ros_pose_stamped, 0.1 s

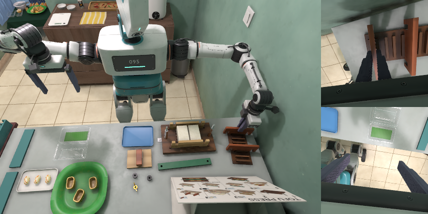R 280 -320 1111, 0 0 -100, 0 -100 0, 128. L 401 541 868, 0 0 -100, 99 -14 0, 11. Base. Camera 849 53 1712, -59 7 -80, 9 100 2
right_pose: {position: {x: 0.2803, y: -0.3197, z: 1.1114}, orientation: {x: -1.000, y: 0.000, z: 0.000, w: 0.000}}
right_gripper: {position: 0.1280}
left_pose: {position: {x: 0.4013, y: 0.5411, z: 0.8679}, orientation: {x: -0.754, y: -0.657, z: 0.000, w: 0.002}}
left_gripper: {position: 0.0110}
base: {forward: 0.0000, left: 0.0000, turn_left: 0.000}

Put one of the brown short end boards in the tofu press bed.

right_pose: {position: {x: 0.2802, y: -0.3196, z: 1.1114}, orientation: {x: -1.000, y: 0.000, z: 0.000, w: 0.000}}
left_pose: {position: {x: 0.4013, y: 0.5411, z: 0.8829}, orientation: {x: -0.760, y: -0.650, z: 0.000, w: 0.002}}
left_gripper: {position: 0.0002}
base: {forward: -0.0002, left: 0.0000, turn_left: 0.000}
